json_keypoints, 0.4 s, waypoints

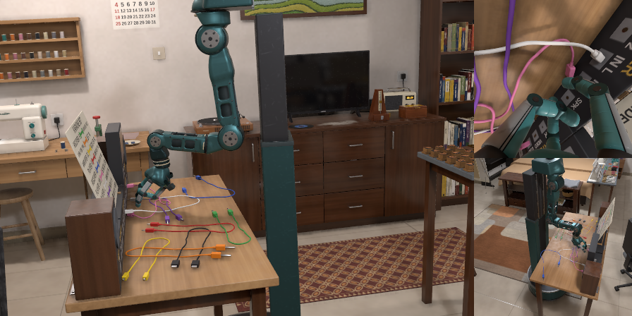R 391 -15 35, 56 13 -82, 80 18 58, 38, tips 0 30 107, 23 13 152, -22 13 152. Base. Camera -52 1838 628, 5 -97 -23, -100 -4 -5
{"arm": {"points": [323.4, -30.0, 133.3, 367.7, -19.9, 18.6, 413.7, -9.7, 51.7], "thumb": [0.0, 30.0, 106.6], "index": [22.5, 13.0, 152.4], "middle": [-21.9, 12.6, 152.5]}, "base": [0.0, 0.0, 0.000]}

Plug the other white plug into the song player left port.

{"arm": {"points": [323.3, -52.2, 114.9, 367.7, -42.6, 0.2, 413.7, -32.4, 33.3], "thumb": [0.0, 29.5, 106.1], "index": [22.1, 12.8, 151.7], "middle": [-22.4, 12.4, 151.9]}}
